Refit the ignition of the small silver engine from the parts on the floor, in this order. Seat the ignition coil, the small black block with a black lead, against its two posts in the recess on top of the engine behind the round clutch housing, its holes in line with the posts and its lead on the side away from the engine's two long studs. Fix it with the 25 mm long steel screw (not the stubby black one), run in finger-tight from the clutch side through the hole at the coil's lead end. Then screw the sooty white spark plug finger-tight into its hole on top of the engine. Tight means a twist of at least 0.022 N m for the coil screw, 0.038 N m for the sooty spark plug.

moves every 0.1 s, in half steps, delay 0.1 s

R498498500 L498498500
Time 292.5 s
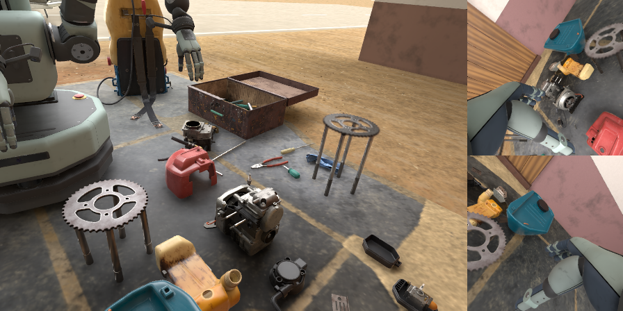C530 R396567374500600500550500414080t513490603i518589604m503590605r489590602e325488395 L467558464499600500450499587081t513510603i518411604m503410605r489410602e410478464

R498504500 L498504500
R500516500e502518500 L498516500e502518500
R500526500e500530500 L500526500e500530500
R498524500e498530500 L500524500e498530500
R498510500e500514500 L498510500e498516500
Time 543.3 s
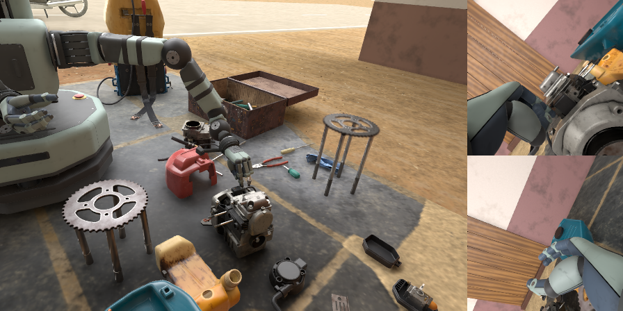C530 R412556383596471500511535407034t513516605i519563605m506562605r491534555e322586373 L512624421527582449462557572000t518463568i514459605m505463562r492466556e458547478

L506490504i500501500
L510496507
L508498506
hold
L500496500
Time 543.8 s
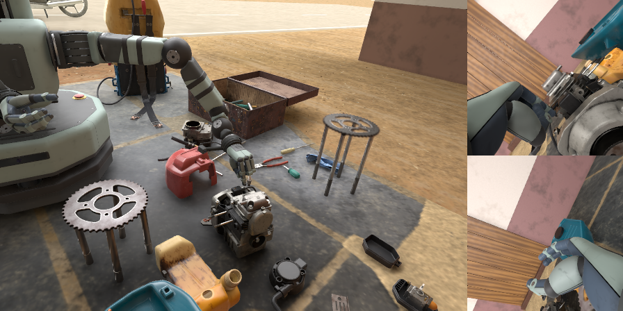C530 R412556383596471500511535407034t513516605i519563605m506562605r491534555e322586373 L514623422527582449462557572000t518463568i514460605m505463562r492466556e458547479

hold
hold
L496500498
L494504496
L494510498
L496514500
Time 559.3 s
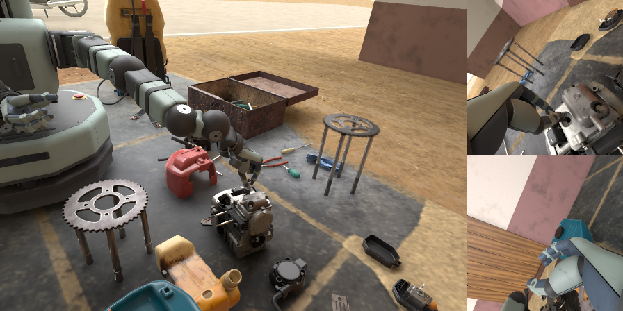C530 R412556383596471500511535407034t513516605i519563605m506562605r491534555e322586373 L515613405502600498416501446000t513469604i513452605m506462553r492464547e436552431

hold
hold
L498500500
L498502500
L498502500
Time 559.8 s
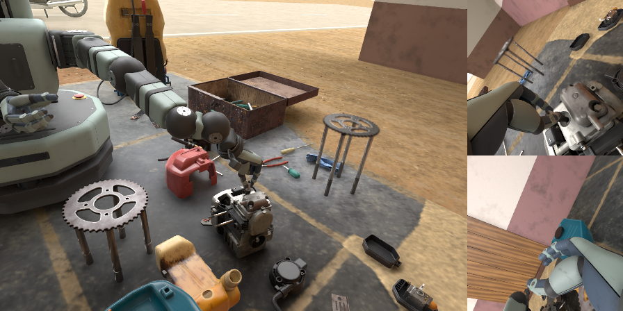C530 R412556383596471500511535407034t513516605i519563605m506562605r491534555e322586373 L515614405502600499416501446000t513469604i513452605m506462553r492464547e436553431

L498502502
L498504502
L500504502
hold
hold
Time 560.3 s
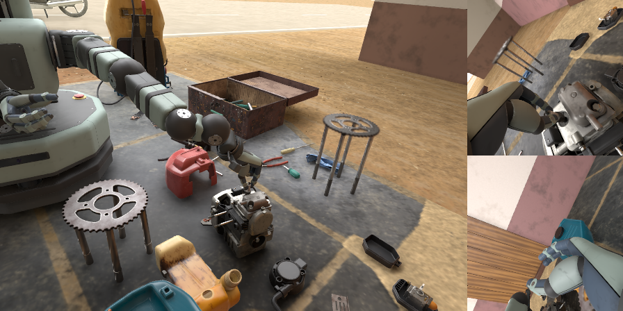C530 R412556383596471500511535407034t513516605i519563605m506562605r491534555e322586373 L516615405502600498416501446000t513469604i513452605m506462553r492464547e436554431

hold
hold
L498498500
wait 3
L498500500
hold
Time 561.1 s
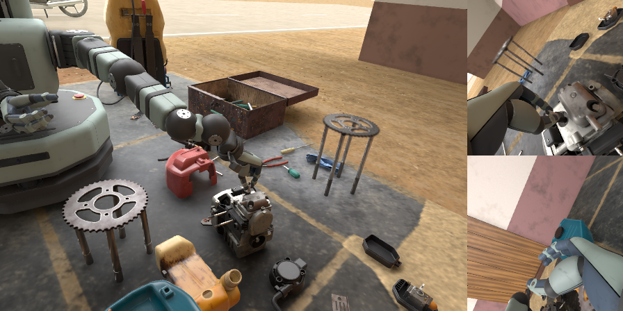C530 R412556383596471500511535407034t513516605i519563605m506562605r491534555e322586373 L516615405502600498416501446000t513469604i513452605m506462553r492464547e436554431

L498502502
hold
hold
hold
hold
L498500504
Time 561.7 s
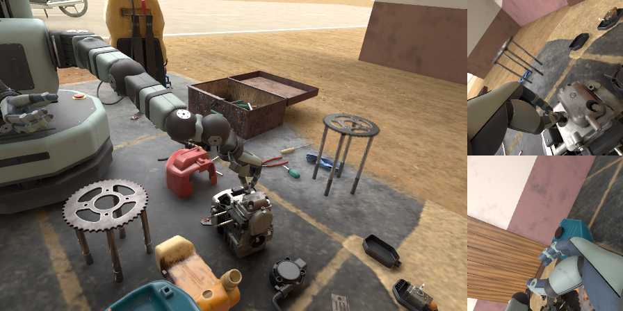C530 R412556383596471500511535407034t513516605i519563605m506562605r491534555e322586373 L516615405502600498416501446000t513469604i513452605m506462553r492464547e436554431

hold
L496500504
L496498504
L498496504
hold
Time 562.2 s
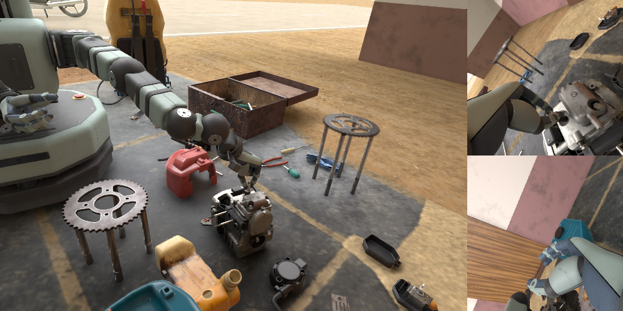C530 R412556383596471500511535407034t513516605i519563605m506562605r491534555e322586373 L515615405502600498416501446000t513469604i513452605m506462553r492464547e436553431

L500496500
hold
hold
L500498500
L500500500
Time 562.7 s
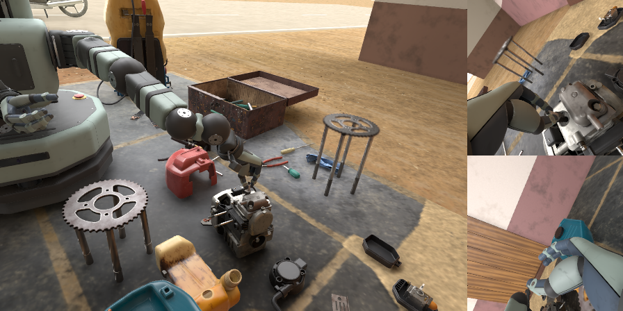C530 R412556383596471500511535407034t513516605i519563605m506562605r491534555e322586373 L516615405502600498416501446000t513469604i513452605m506462553r492464547e436553431

hold
L498502502
hold
hold
hold
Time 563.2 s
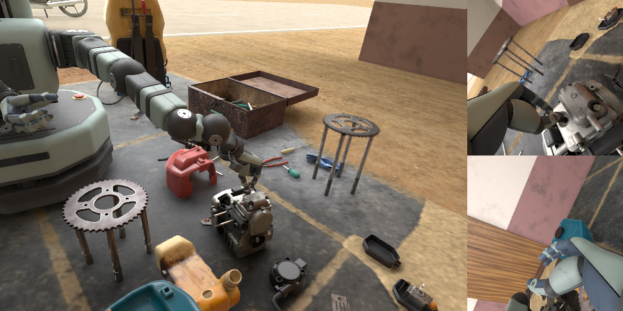C530 R412556383596471500511535407034t513516605i519563605m506562605r491534555e322586373 L516615405502600498416501446000t513469604i513452605m506462553r492464547e436554431

L498500502
L498498502
L498496500
L498496500
hold
L498496500
L498498500
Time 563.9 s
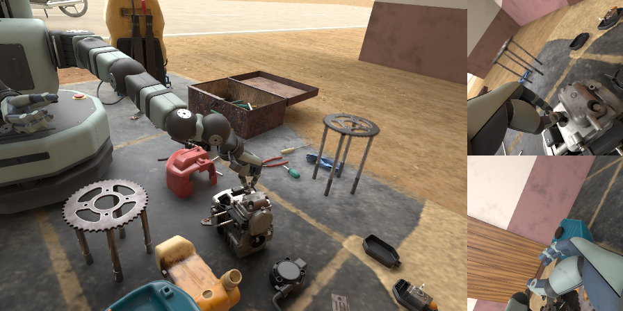C530 R412556383596471500511535407034t513516605i519563605m506562605r491534555e322586373 L516615405502600499416501446000t513469604i513452605m506462553r492464547e436554431

hold
L498500502
hold
L496500502
hold
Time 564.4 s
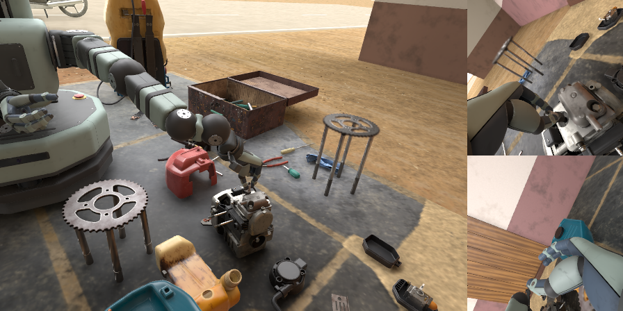C530 R412556383596471500511535407034t513516605i519563605m506562605r491534555e322586373 L515615405502600498416501446000t513469604i513452605m506462553r492464547e436554431

L498502500
hold
hold
L498502502
hold
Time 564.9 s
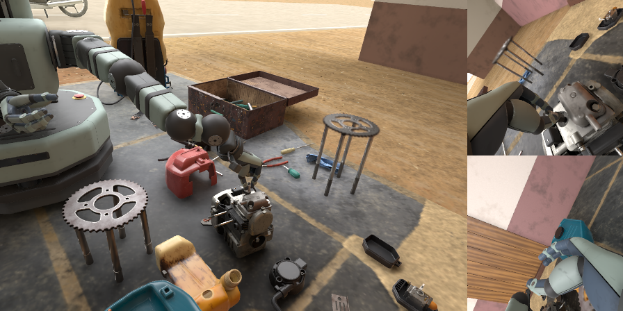C530 R412556383596471500511535407034t513516605i519563605m506562605r491534555e322586373 L516615405502600498416501446000t513469604i513452605m506462553r492464547e436554431

hold
L498500502
L498496502
hold
L498496500
hold
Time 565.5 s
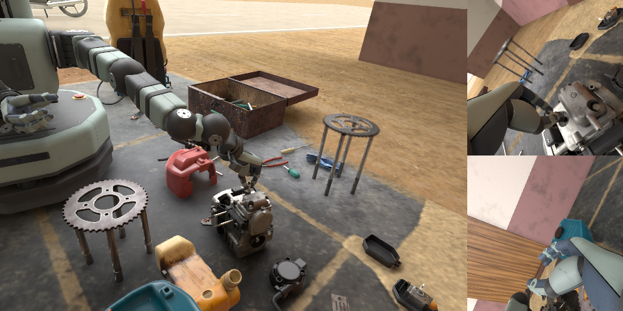C530 R412556383596471500511535407034t513516605i519563605m506562605r491534555e322586373 L516615405502600499416501446000t513469604i513452605m506462553r492464547e436554431

hold
L498498500
L498500500
hold
L500502502
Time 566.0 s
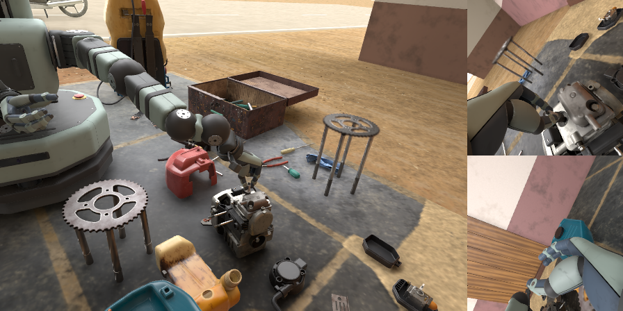C530 R412556383596471500511535407034t513516605i519563605m506562605r491534555e322586373 L516615405502600498416501446000t513469604i513452605m506462553r492464547e436554431

hold
L498502502
hold
hold
L498502504500510500500
